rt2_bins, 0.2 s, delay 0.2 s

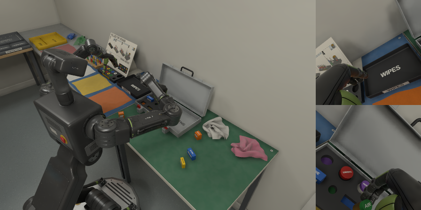R 567 -78 127, -1 -1 -100, 99 -13 -1, 15, tips 15 30 124, 24 60 125, 6 59 126, -11 43 56, -22 42 51. L 514 301 246, 0 0 -100, -100 0 0, 96, tips 15 12 123, 21 -106 124, 4 -106 125, -13 -107 122, -28 -104 102. Base. Camera -298 -767 937, 61 49 -62, 61 -79 -2

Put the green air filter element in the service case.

0 136 140 109 128 128 129 255 128 128 128 128 128 128 128 128 128 128 128 128 128 128 128 128 128 128 128 128 128 0 128 128 128 128 128 128 128 128 128 128 128 128 128 128 128 128 128 128
